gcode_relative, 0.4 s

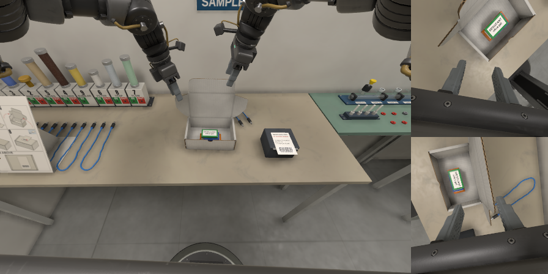R 671 -63 294, 16 24 -96, 99 0 17, 55. L 625 129 247, 0 -24 -97, -84 -53 13, 45. Base. Head 2 49. Camera 128 5 591, 65 2 -76, 4 -100 0

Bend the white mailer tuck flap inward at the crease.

T1 G91 G1 X3.6 Y-0.1 Z-2.7 A-0.2 B-0.1 C0.3 S55.1
T2 G91 G1 X44.6 Y23.4 Z-6.5 A-0.4 B-7.4 C-25.6 S45.1
